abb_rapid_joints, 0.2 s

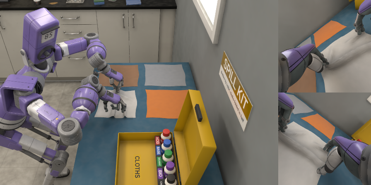R joints 117 44 -75 129 52 -95 79, 504 -95 839, 1 0 -100, 100 0 1, 70, tips 15 5 124, 23 88 125, 6 92 125, -10 40 67. L joints 123 43 -82 127 -126 90 -99, 509 88 836, 0 0 -100, -100 1 0, 0, tips 14 -47 121, 23 -53 126, 3 -47 123, -12 -47 122. Torso joints 247. Base. Camera 623 -1212 1838, 1 78 -62, 100 -2 0
T_ROB_R: MoveAbsJ [117.2,43.9,-75.4,129.3,51.5,-94.8,79.4], vmax, fine, tool0;
T_ROB_R: g_MoveTo 70.2;
T_ROB_R: Set_thumb [14.9,5.1,124.1];
T_ROB_R: Set_index [23.2,88.2,125.2];
T_ROB_R: Set_middle [5.9,92.2,125.2];
T_ROB_R: Set_ring [-10.0,40.2,66.6];
T_ROB_L: MoveAbsJ [123.0,43.4,-82.1,127.2,-125.8,90.4,-99.0], vmax, fine, tool0;
T_ROB_L: g_MoveTo 0.0;
T_ROB_L: Set_thumb [14.3,-47.2,121.2];
T_ROB_L: Set_index [22.9,-52.6,126.4];
T_ROB_L: Set_middle [3.3,-46.6,123.1];
T_ROB_L: Set_ring [-12.4,-47.2,122.0];
Set_torso [247.4];
Set_base [0.0,0.0,0.0];

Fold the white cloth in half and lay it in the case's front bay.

T_ROB_R: MoveAbsJ [116.4,44.0,-75.8,129.3,50.5,-94.4,79.6], vmax, fine, tool0;
T_ROB_R: g_MoveTo 61.0;
T_ROB_R: Set_thumb [14.9,12.1,124.1];
T_ROB_R: Set_index [23.2,85.3,125.3];
T_ROB_R: Set_middle [5.9,90.2,125.2];
T_ROB_R: Set_ring [-10.0,40.2,65.6];
T_ROB_L: MoveAbsJ [123.0,43.4,-82.1,127.2,-125.9,90.4,-99.0], vmax, fine, tool0;
T_ROB_L: Set_thumb [19.5,-71.8,107.3];
T_ROB_L: Set_index [18.0,-27.4,113.9];
T_ROB_L: Set_middle [4.5,-41.0,120.0];
T_ROB_L: Set_ring [-12.4,-47.8,122.0];
Set_base [0.0,-0.1,0.0];
